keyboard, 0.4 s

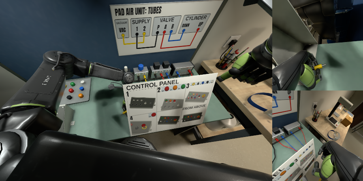R 287 228 203, -24 97 4, 89 20 42, 14, tips 17 27 106, 17 68 107, 6 43 74, -10 40 66, -21 39 60. L -68 553 211, -33 92 -22, -55 0 83, 0, tips 18 -35 106, 19 -58 107, 6 -43 68, -10 -40 60, -21 -40 54. Base. Head 10 55. Camera 549, 0 82 57, 100 0 0

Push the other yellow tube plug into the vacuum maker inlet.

L> a11 r19 w10 e8 l1 x1 thumb -1 7 6 index -1 -6 5 middle 0 0 -4 ring 0 -1 -3 little -1 -1 -3
